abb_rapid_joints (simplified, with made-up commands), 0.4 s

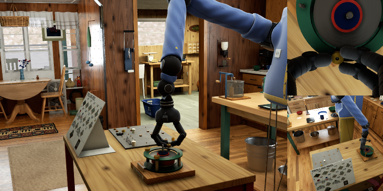R joints 115 1 -142 101 -34 18 -150, 718 48 934, -4 2 -100, 92 -40 -5, 12, tips 0 -17 159, 15 17 161, -15 18 160. Torso joints 799. Base. Camera 1013 1395 1396, -13 -98 -17, -99 14 -3
MoveAbsJ [114.8,1.1,-142.4,101.0,-34.2,17.9,-150.2], v10, fine, tool0;
g_MoveTo 12.1;
Set_thumb [0.0,-17.1,158.9];
Set_index [15.2,17.5,160.5];
Set_middle [-15.2,17.5,160.3];
Set_torso [799.0];
Set_base [0.0,0.0,0.0];

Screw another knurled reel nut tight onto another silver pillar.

MoveAbsJ [111.4,5.4,-136.0,101.1,-41.4,14.6,-129.1], v80, fine, tool0;
g_MoveTo 0.0;
Set_thumb [0.0,-13.6,155.7];
Set_index [15.2,12.9,157.6];
Set_middle [-15.2,13.7,157.6];
